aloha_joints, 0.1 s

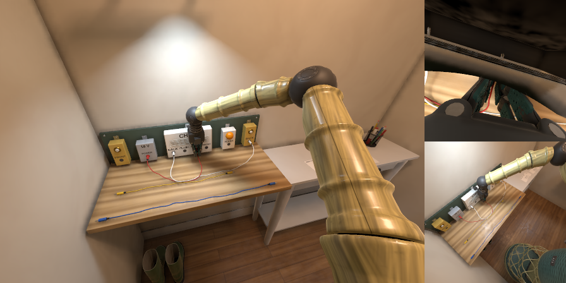R joints 114 24 47 85 -66 -59 48, 873 -126 64, 9 0 -100, 0 -100 0, 11. Torso joints 641. Camera 136 -23 638, 80 -21 -57, -25 -97 0
[1.998, 0.425, 0.827, 1.483, -1.160, -1.034, 0.832, 0.09, 0.641]

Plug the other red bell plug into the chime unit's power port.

[1.998, 0.425, 0.827, 1.483, -1.160, -1.034, 0.832, 0.25, 0.641]
